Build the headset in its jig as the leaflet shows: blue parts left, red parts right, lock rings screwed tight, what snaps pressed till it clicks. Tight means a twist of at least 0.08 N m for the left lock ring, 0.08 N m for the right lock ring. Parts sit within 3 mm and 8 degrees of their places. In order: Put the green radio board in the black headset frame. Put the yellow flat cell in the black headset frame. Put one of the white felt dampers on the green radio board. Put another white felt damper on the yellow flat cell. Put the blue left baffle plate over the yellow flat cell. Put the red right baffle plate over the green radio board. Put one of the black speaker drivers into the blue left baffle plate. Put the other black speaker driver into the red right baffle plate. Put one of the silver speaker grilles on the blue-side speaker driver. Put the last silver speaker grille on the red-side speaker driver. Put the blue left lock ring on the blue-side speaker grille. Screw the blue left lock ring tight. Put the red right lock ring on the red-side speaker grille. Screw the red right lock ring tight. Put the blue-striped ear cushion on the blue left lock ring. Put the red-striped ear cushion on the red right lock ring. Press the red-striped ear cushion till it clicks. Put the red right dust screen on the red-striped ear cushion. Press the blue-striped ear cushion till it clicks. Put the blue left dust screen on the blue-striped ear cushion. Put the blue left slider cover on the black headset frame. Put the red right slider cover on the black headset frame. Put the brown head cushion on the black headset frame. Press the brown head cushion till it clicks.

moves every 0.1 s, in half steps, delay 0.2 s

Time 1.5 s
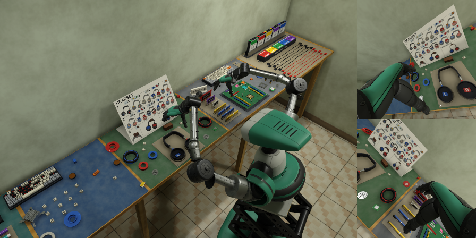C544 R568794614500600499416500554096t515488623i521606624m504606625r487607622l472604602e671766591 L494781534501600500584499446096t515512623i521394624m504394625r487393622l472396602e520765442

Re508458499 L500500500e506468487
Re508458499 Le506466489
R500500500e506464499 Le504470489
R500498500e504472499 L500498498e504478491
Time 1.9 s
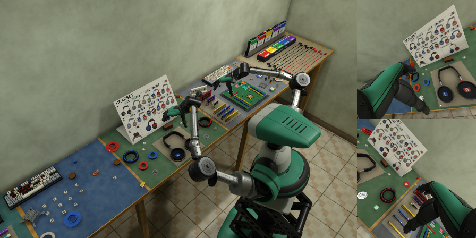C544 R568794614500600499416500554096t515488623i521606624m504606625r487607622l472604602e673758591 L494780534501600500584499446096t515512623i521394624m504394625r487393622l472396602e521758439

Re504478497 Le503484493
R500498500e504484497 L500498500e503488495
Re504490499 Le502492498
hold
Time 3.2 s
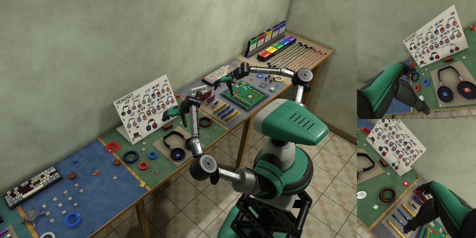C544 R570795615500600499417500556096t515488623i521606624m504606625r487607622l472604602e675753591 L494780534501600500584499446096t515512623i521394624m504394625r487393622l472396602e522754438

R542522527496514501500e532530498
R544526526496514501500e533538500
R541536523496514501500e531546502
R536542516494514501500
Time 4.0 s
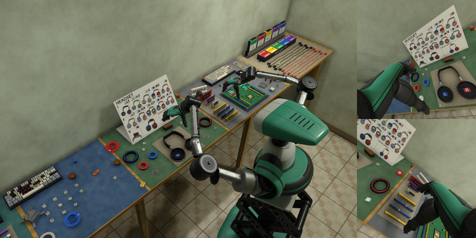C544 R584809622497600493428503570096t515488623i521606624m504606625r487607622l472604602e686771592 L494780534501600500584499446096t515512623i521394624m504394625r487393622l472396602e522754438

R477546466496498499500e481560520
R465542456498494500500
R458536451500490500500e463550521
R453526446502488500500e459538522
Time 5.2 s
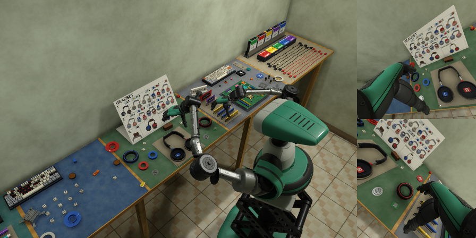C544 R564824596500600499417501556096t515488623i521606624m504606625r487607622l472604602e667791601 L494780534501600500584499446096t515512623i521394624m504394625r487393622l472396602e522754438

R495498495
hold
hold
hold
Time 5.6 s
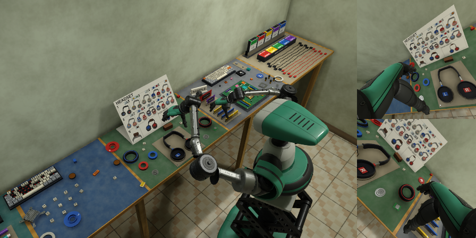C544 R563824595500600500417500555096t515488623i521606624m504606625r487607622l472604602e665790602 L494780534501600500584499446096t515512623i521394624m504394625r487393622l472396602e522754438

hold
Ri501500500r500494501l500499500
Ri502500500m501500500r500467498l502482507
Rm502500500r502438474l505451500
Ri502500500m502500500r502445453l507438474
Rr503469452l505456455
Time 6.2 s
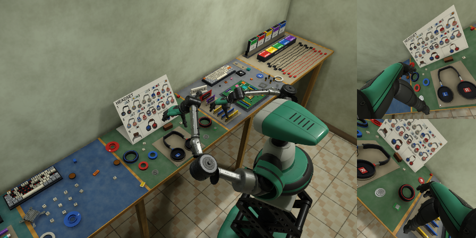C544 R563824595500600500417500555096t515488623i523605624m505606625r487570618l474583609e665790602 L494780534501600500584499446096t515512623i521394624m504394625r487393622l472396602e522754438

Rl503484459
Rr500499491
Rr500500498
Rr501500498
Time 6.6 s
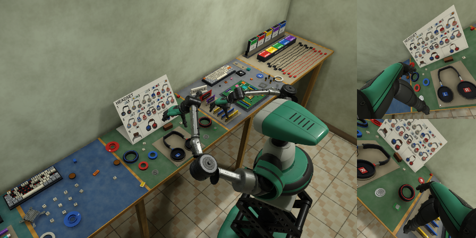C544 R563824595500600500417500555096t515488623i524605624m506606625r490539570l478539562e665790602 L494780534501600500584499446096t515512623i521394624m504394625r487393622l472396602e522754438

Rl500500498 Li501500500r500507501l500501501
Rr500500498 Li502500500m501500500r500533498l502518507
Rr500501497 Lm502500500r502561474l505549500
Rr500500498 Li502500500r502555453l507563474
Rr500500499 Lr504531452l505544454
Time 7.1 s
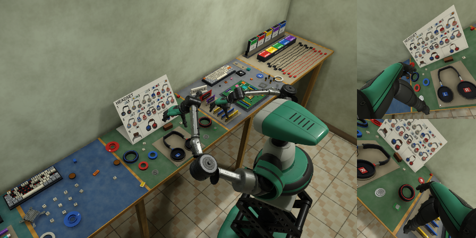C544 R563824595500600500417501555096t515488623i524605624m506606625r490539568l478539559e665790602 L494780534501600500584499446096t515512623i522395624m505394625r487415622l473407607e522754438

Lr502506471l503515461
Lr500501488l501500482
Lr500500495l501499493
R500502500500504502500t500505501i500492501m500495500 L497504494t500495501i500508501m500505500r500500497
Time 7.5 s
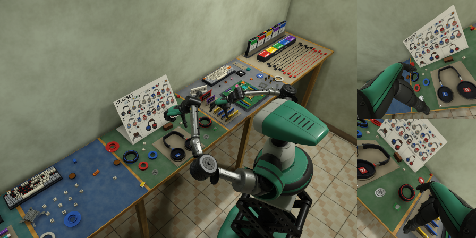C544 R563824595500600500417500555096t515488623i524605624m506606625r490540567l478539559e665790602 L494780534501600500584499446096t515512623i524395624m506394625r490460570l478461565e522754438

R500506498500514502500t500510501i500486501m500489500 L490514488t500490501i500514501m500511500
R499514496500532500500t500511501i500486500m500488500 L475532474500498500500t500489501i500514500m500512500l500500499
R497522494500554500500t500513500i500489500m500488500 L457552457500496500500t500487500i500511500m500512500
R497528494500570500500t500512500i500488500m500488500 L445568445500496500500t500488500i500512500m500512500
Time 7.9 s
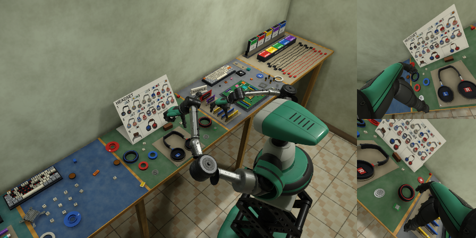C544 R563824595500600500421500561086t515495624i524594626m506599625r490540567l478539559e664791602 L492782533501600500584499446086t515505624i524406626m506401625r490460566l479461560e521756436

R497532493502578500500t500513500i500488500m500488500 L439574438500494500500t500487500i500513500m500512500e493538442
R497532493502580500500t500512500i500495500m500488500 L439576436500494500500t500487500i500512500m500512500e497538442
R497532494502582500500t500505500i500496500m500495500 L439576436500494500500t500488500i500506500m500512500e500534447
R497534494500582500500t500503500m500495500e418498495 L441578438500496500500t500490500i500505500m500510500
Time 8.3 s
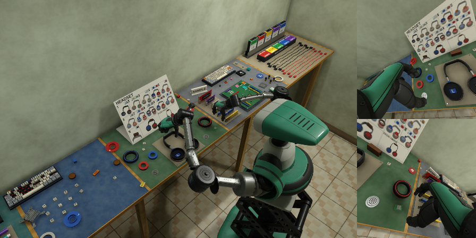C544 R562831594500600500459500591057t515510624i524580625m506584625r490540567l478539559e649797603 L481796521501600500586499449056t515490624i524421625m506416625r490460566l479461560e519763424

R495534493500580500500t500502500r500501499e424448498 L442576440500496500500t500498500i500504500m500505500
R495530495502578500500t500499500m500499500e428420495 L441576438500494500500t500498500m500503500
R497528496502576500500t500506499i500496499m500497499e435428490 L439574436t500498500
R499526496500568500500t500501500i500499500m501500500e444452486 L439576436500494502500t501484497i499507499m500508498r500500498l500500498
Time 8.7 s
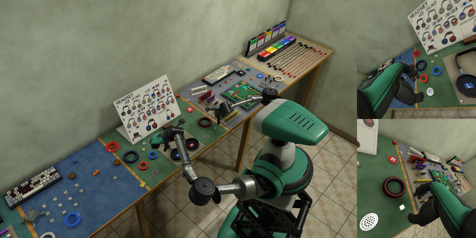C544 R561838592500600500515500599047t515515624i524577625m506577625r490540566l478539559e633790602 L469812508501600499588499452038t515480624i524428625m506427625r490460566l479461560e520771415

R499520496500550500500i500501500e459472487 L439578438500494502500t500498500i499500500m501501500r499500500l500500499
R500512498500530500500m500501500e476484492 L439578438500494502500i500499500r500500501
R500506500500514500500 L439576438500494500500r500500501l500500501
L444568443m500498500
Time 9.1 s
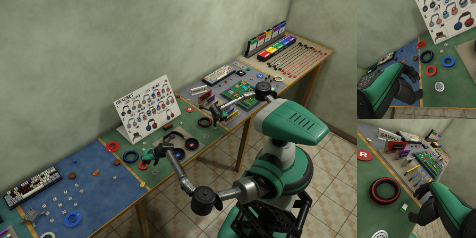C544 R561843592500600501555499584045t515516624i524577625m507577625r490541566l478539559e625783600 L456829495500600500589499455026t516473624i523431625m506431625r490460565l478461559e521777410

L457554455500496502500
L472538469
L485518485
hold
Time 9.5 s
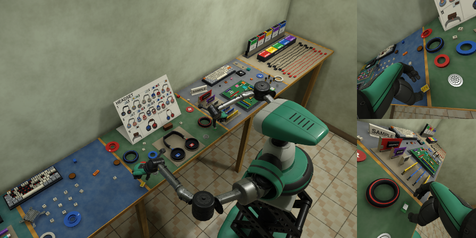C544 R561843592500600501558499582046t515516624i524577625m506577625r490541566l478539559e624782600 L446842484500600500591500458033t515477624i524429625m507429625r490460566l478461560e521782408

hold
L502498500
R500500500
R498506500
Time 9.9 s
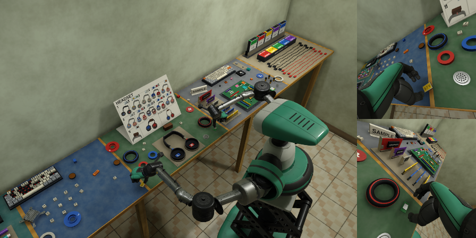C544 R561843592500600501558499582046t515516624i524577625m506577625r490541566l478539559e624783600 L444843483500600500591500458033t515477624i524429625m507428625r490460566l478461560e521782408

R498510500
R496512501e493496497
R496510501e493492497
R496510503e498494498
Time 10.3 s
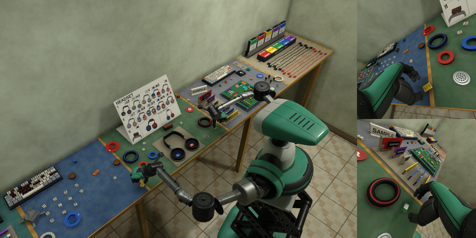C544 R561845592500600501558499582046t515516624i524577625m506577625r490541566l478539559e624783600 L444843483500600500591500458033t515477624i524429625m507428625r490460566l478461560e521782408

R498510502498500500500e500498500
R498510502e500496500
R498510500e496496499
R496510501e493496497
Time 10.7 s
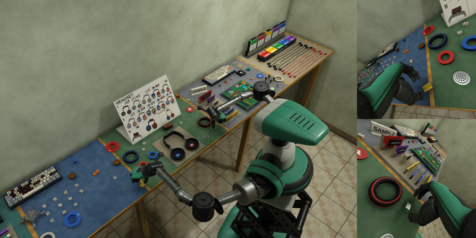C544 R560847592500600500558500582046t515516624i524577625m506577625r490541566l478539559e623782599 L445843483500600500591500458033t515477624i524429625m507428625r490460566l478461560e521782408

R496510501e493496497
R496510501e498494498
R498512500e498496498
R500510500e498494498
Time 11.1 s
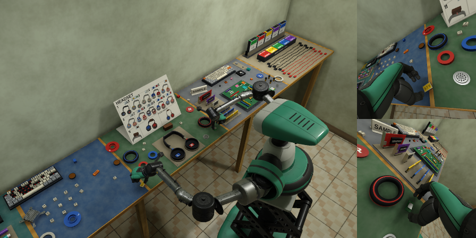C544 R559849592500600500558500582046t515516624i524577625m506577625r490541566l478539559e622781599 L444843483500600500591500458033t515477624i524429625m507428625r490460566l478461560e521782408

R500510500e500496500
R500510500
R500510500
R500510500
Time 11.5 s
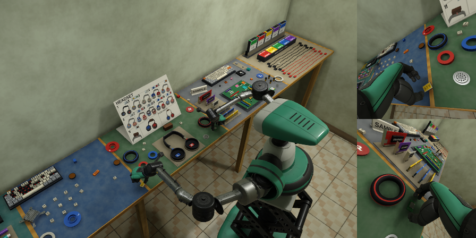C544 R559852592500600500558500582046t515516624i524577625m506577625r490541566l478539559e621780598 L445843483500600500591500458033t515477624i524429625m507428625r490460566l478461560e521782408

R500512500
R500512500
R500510500
R500500500
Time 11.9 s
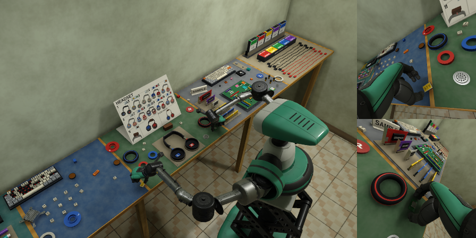C544 R559854593500600500558500582046t515516624i524577625m506577625r490541566l478539559e620782598 L445843483500600500591500458033t515477624i524429625m507428625r490460566l478461560e521782408

hold
hold
hold
hold
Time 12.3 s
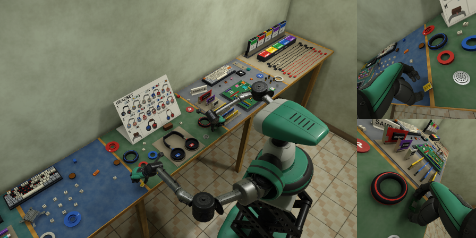C544 R559854593500600500558500582046t515516624i524577625m506577625r490541566l478539559e620782598 L445843483500600500591500458033t515477624i524429625m507428625r490460566l478461560e521782408

hold
R504502499t500502500i500499500
R506504501t500505500i500495500m500496500
R506506501
R506506501500498500500i500495500m500496500
Ri500495500m500496500
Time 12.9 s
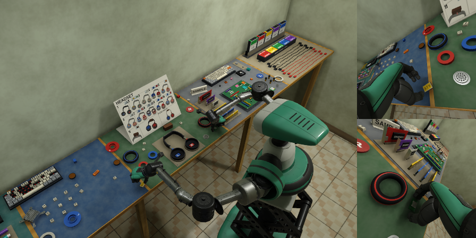C544 R559854592500600500558500582043t516516625i524574625m506574625r490541566l478539559e621782599 L444843483500600500591500458033t515477624i524429625m507428625r490460566l478461560e521782408

Ri500495500m500496500
Rt498501500i500495500m500496500
R502506502i500495500m500496500
Ri500495500m500496501
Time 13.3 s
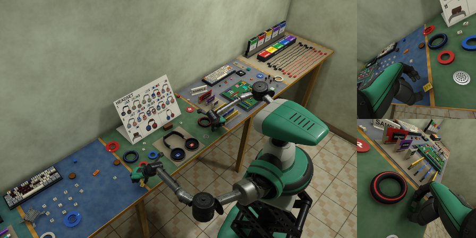C544 R559854592499600500557501582038t516516625i524569625m506570625r490541566l478539559e622782599 L445843483500600500591500458033t515477624i524429625m507428625r490460566l478461560e521782408

Ri500494500m500496501
Ri500493500m500495500
R500506498500500500500i499493500m500494500
R500506498i499492499m500494499
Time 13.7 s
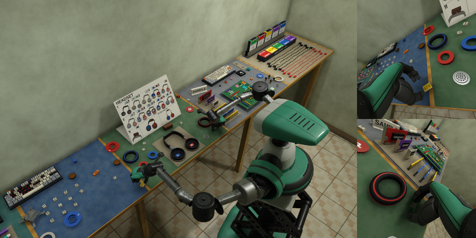C544 R560854593500600500557500582034t515516625i524566626m506565626r490541566l478539559e622782599 L445843483500600500591500458033t515477624i524429625m507428625r490460566l478461560e521782408

R500502498i499490499m500495500
R502494498i499489499m500495500
R508482499i500491499m500495500
R520482498i500499499m500495500
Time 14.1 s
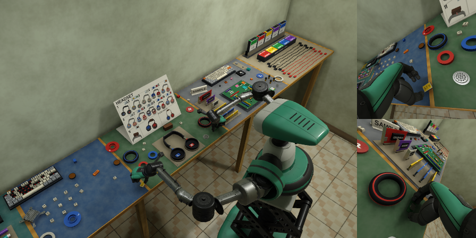C544 R560854593500600501557500582026t515517625i524558626m506558625r490541566l478539559e622782599 L445843483500600500591500458033t515477624i524429625m507428625r490460566l478461560e521782408

R530490498m500495500
R526506499t500505500i500498500m500500499
R514516499t501508499i499495500m500499499r500500499l501501499
R504518499t500506500i500498500m500498500r500500501l501500500
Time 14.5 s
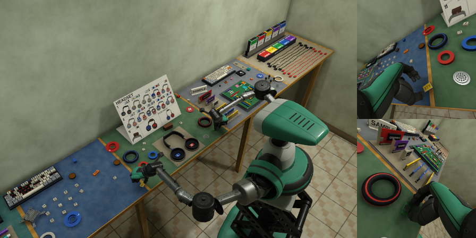C544 R565852592499600500557500582021t515518625i524556625m506553625r490541566l478539559e626781600 L445843483500600500591500458033t515477624i524429625m507428625r490460566l478461560e521782408

R500512500t500508500i500497500
R500506500t500507500r500500501l500500501
Rt500507500
Rt500509499
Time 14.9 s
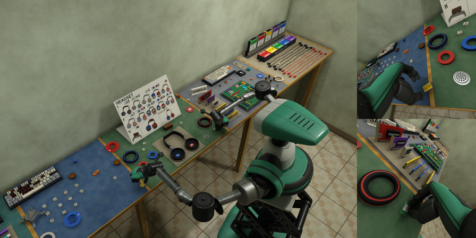C544 R565854592499600500557500582011t515525625i524552626m506551625r490541566l479539559e626782600 L444843483500600500591500458033t515477624i524429625m507428625r490460566l478461560e521782408

Rt500509499
Rt500510499 L500500502
Rt500509499 L500504502
Rt500509499 L501508504
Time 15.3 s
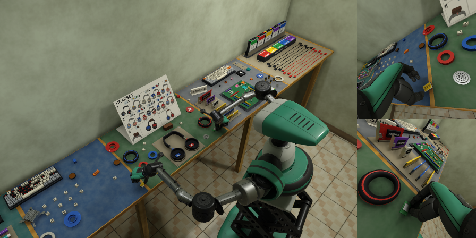C544 R565854592499600500557501582006t515530625i524550626m506551625r490541566l479539560e626782600 L444843483500600500591500458033t515477624i524429625m507428625r490460566l478461560e521782408

Rt500509499 L501510504500498500500
Rt500508499 L501510504
Rt500508499 L501512504
Rt500508499 L501512506
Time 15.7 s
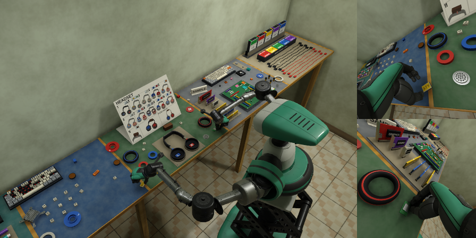C544 R565854592499600500557501582000t515535625i524550626m506551625r490541566l479539560e626782600 L445845484500600500591500459033t515477624i524429625m507428625r490460566l478461560e521782409

Rt500506498i499498499m500498499r500500499l500500499 L501510506500498500500
Rt500506498r500500497l500500498 L503510504
Rm500498499l500500497 L503510504
Rr500500497 L501510504
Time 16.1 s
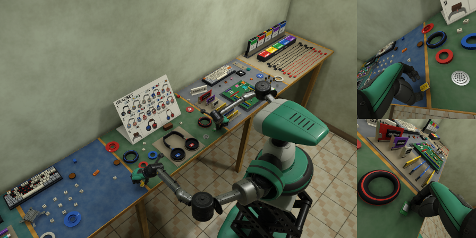C544 R565854592499600500557501582000t515539624i523549625m506550625r490541565l479539559e626782600 L445848484500600500592500460033t515477624i524429625m507428625r490460566l478461560e520783410

Rr500500497l500501498 L501510504
Rl500501498 L501512504500498500500
Rr500501498 L501512504
L500512502
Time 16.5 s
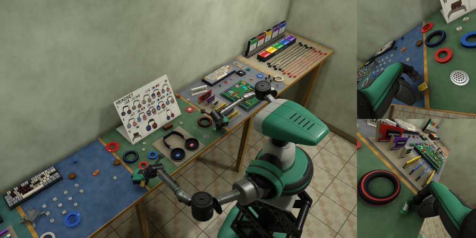C544 R565854592499600500557501582000t515539624i523549625m506549625r490541562l478540556e626782600 L445850485500600500592500460033t515477624i524429625m507428625r490460566l478461560e520784410

L500510502
L500510502
L500510502
L500510500
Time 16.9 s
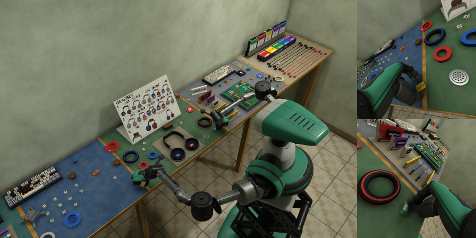C544 R565854592499600500557501582000t515539624i523549625m506549625r490541561l478540555e626782600 L445852485500600500592500461033t515477624i524429625m507428625r490460566l478461560e520785411

L500510500
L500510500
L500510500
R500500500500500500500 L500498500
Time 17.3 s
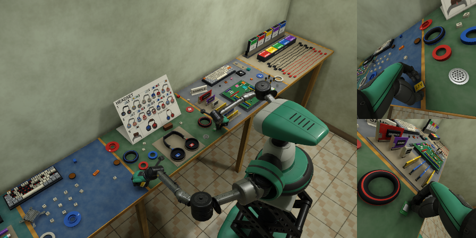C544 R565854592499600500557501582000t515539624i523549625m506549625r490541561l478540555e626782600 L445854485500600500592500461033t515477624i524430625m507429625r490460566l478461560e520785411

L502498500
Li500499500
Rt501504499
hold
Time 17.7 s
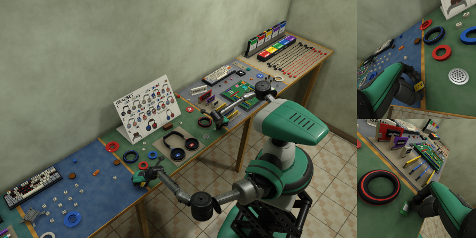C544 R565854592499600500557501582000t515540624i523550625m506550625r490541561l478540555e626782600 L445854485500600500592500461034t515478624i524428625m507429625r490460566l478461560e520785411

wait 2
L500502500
L500504500
L500508500
L500510500
L500500500i500500501
hold
L500500500
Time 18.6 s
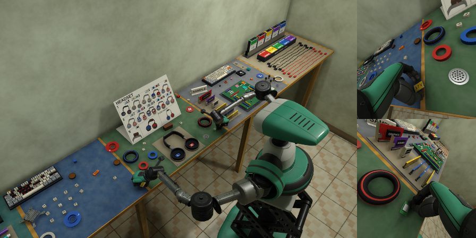C544 R565854592499600500557501582000t515540624i523550625m506550625r490541561l478540555e626782600 L445854485499600500592501461034t515478624i523429625m506429625r490460566l478461560e520786411

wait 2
Li501499500
Rt500502499i501500500m500501500 L502502500t500495500i500506500m500504500
R500498500t500492500i501510501m500511501r500500502l500500501 L502504498502500498500
R500496500t500481501i501522501m501521501r499500503l501498503 L504506497t500495500i500507499m500504500
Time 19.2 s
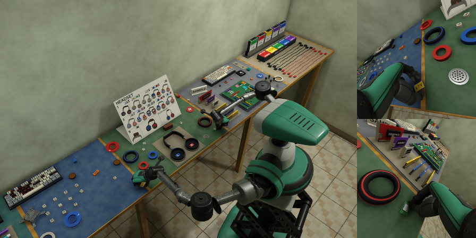C544 R565854592499600500557501582000t515540624i523550625m506550625r490541561l478540555e626782600 L445854485499600500592500461032t515477624i524429626m506429625r490460566l478461560e520785411

Rt500477501i500525500m500525501 L504506497t500496500i500508499m500504500
Rt500483500r500500502l501499503 Lt500496500i500508499m500504500
Ri499509499r500500502 Lt500496500m500504500
Lt500496500i499507499m500505500
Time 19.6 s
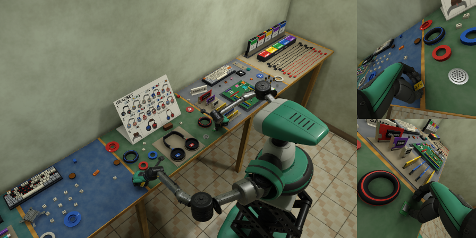C544 R565854592499600500557501582040t515519625i524574626m507575626r490541564l479538558e626782600 L445854485500600501592500461021t515471624i524435626m506435625r490460566l478461560e520786410

Ri500501500r500499501 Lt500499500i499503499m499500500
Rm500500499r500499501l500500501 Lt500495499i499504499m500501499r500500499l501500499
Lt500495498r500500497l501500497
Lt500494498i499505499m500503499
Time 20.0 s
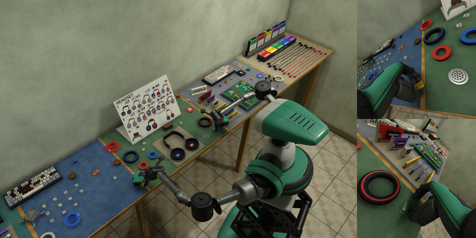C544 R565854592499600500557501582046t515516624i524577626m506577626r490541566l479539559e626782600 L445854485500600501592500461019t515470625i524436626m506436625r490460566l478461559e520786410

L502502498r500500497
L502494498r500499498l500499498
L502478500
L498456498
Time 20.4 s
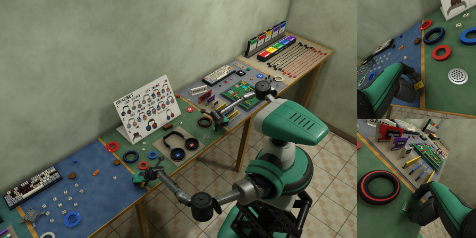C544 R565854592499600500557501582046t515516624i524577626m506577625r490540566l479539560e626782600 L446854485500600501592500461018t515470624i524437626m506436625r490460562l479461556e520786410

L494434491
R500496500500498500500 L486426478
R500488500500496500500 L474428462
R500482500500484500500 L469442453
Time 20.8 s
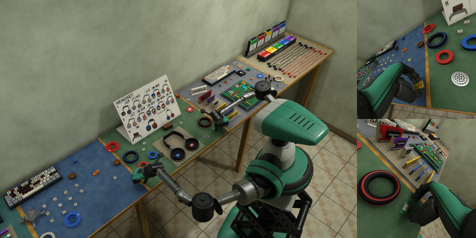C544 R565854592499600500557501582046t515516624i524577626m506577625r490540566l479539560e626782600 L444842483500600501592500461018t515470624i524437626m506436625r490459562l479460555e521783408

R502478500500466500500 L474460458
R502482502500446500500 L482478471
R503488504500430500500e553484510 L493490487
R505492503500420498500e565486510
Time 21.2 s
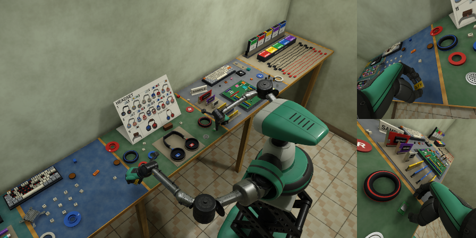C544 R565850592499600500537501593046t515516624i524577626m506577625r490540566l479539560e631780602 L439834475501600501592500461018t515470624i524437626m506436625r490459562l479460555e522781406

R505492503500416498500e575492508
R505492503500416500500e587500506
R504494501500416500500
R502492502500418500500
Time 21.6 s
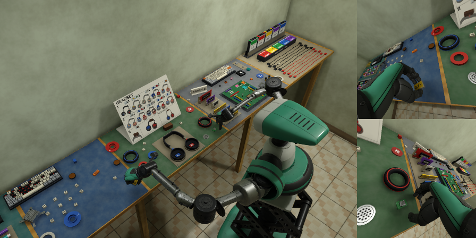C544 R565848593500600499479501598046t515516624i524577626m506577625r490540566l479539560e646778604 L439833474501600501592499461018t515470624i524437626m506436625r490459562l479460555e522781406

R503492504502418500500
R503494504502426500500
R503496504500442500500
R502496502498462500500
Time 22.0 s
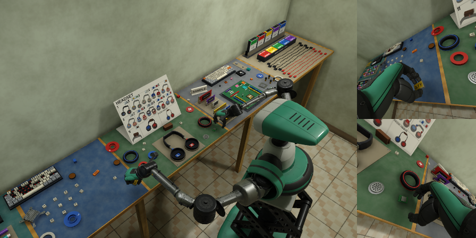C544 R566847593501600500429500571046t515516624i524577626m506577625r490540566l479539560e664781602 L439833475501600501592500461018t515470624i524437626m506436625r490459562l479460555e522781406

R500498502498482502500
R500500500500494502500
R500500500
hold
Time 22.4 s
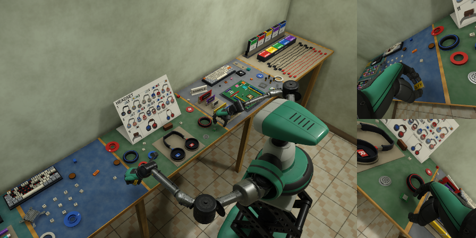C544 R566846594499600500418500557046t515516624i524577626m506577625r490540566l479539560e669783601 L439833474501600501592500461018t515470624i524437626m506436625r490459562l479460555e522781406

R496502499t500505500i500495500m500496500
R487506496500498498500
R476512492500496498500t500505500i500495500m500496500e469490508
R465518488500494500500i500498500m500499500l500500499e455486509
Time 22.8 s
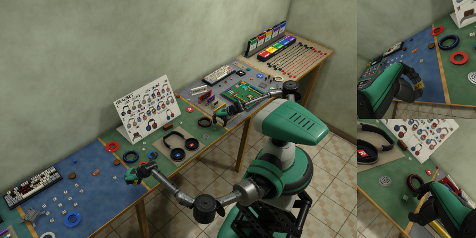C544 R565847593500600500418500557039t515520624i524574626m506574625r490540566l479539560e667782601 L439833475501600501592500461018t515470624i524437626m506436625r490459562l479460555e522781406

R463524489500494500500t500504500i500498500m500498500r500500498l500501498
R474528493t500499500i500499500m500500501r500500501l500501500
R489528496t500501500m500499500r500500501l500500501
R498522498t500499500m500499500r500500501 L500498500
